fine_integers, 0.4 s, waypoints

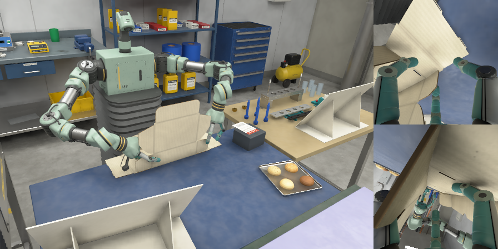R 562 -87 47, 6 86 -51, -99 9 4, 78, tips 0 -48 146, 39 22 146, -41 24 147. L 566 206 52, 0 -24 -97, 19 95 -24, 80, tips 0 48 147, 42 -24 147, -42 -24 147. Base. Camera 1527 -531 764, -75 47 -47, 51 86 4
56161,-8658,4700,-14917,16739,8955,7768,0,-4782,14641,3882,2248,14617,-4150,2380,14654,56553,20606,5174,3005,30806,-3794,8033,0,4839,14687,4158,-2441,14693,-4155,-2381,14673,0,0,0

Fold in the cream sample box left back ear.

55861,-8642,2898,-14951,16674,8905,10706,0,-4348,14659,8638,3241,13627,-4149,2387,14653,52192,15525,5012,734,31306,-1579,7990,0,4815,14711,4118,-2425,14700,-4088,-2371,14675,0,7,0
